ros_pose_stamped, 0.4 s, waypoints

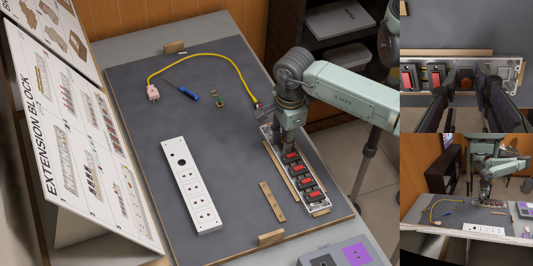R 549 66 49, 0 0 -100, 6 -100 0, 25. Base. Camera 972 861 1124, -17 -63 -76, -96 28 -2
pose: {position: {x: 0.5486, y: 0.0661, z: 0.0492}, orientation: {x: -1.000, y: -0.030, z: 0.000, w: 0.002}}
gripper: {position: 0.0255}
base: {forward: 0.0000, left: 0.0000, turn_left: 0.000}

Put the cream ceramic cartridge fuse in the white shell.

pose: {position: {x: 0.5485, y: 0.0660, z: 0.0589}, orientation: {x: -1.000, y: -0.030, z: 0.000, w: 0.003}}
gripper: {position: 0.0253}
